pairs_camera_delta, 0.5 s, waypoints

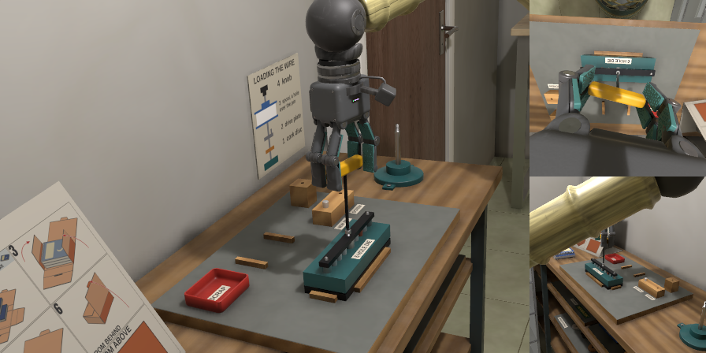R 125 -8 1045, 10 93 35, -69 32 -65, 79. Base. Camera 568, -10 -93 -36

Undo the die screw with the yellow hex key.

position x=-16 y=-42 z=+56 rotation rx=+3.7 ry=+35.5 rz=+13.8 grip=-9 | base forward=+0 left=+0 turn_left=+0.0
